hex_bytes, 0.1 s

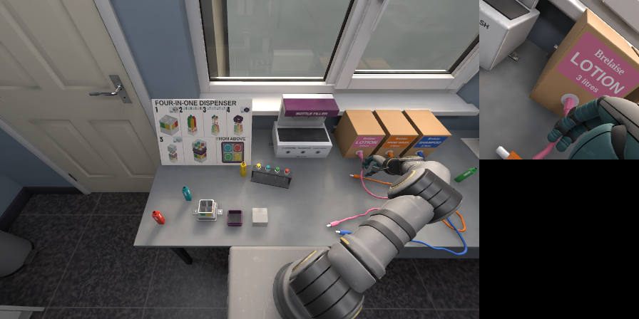R 539 705 492, -13 99 5, 23 -2 97, 29, tips 13 18 105, 20 60 105, 6 60 105. Base. Head 0 52. Camera 773, 0 79 62, 100 0 0

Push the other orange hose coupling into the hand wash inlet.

7EE8077FC800800800A28800800800800800800800800800800800800800800
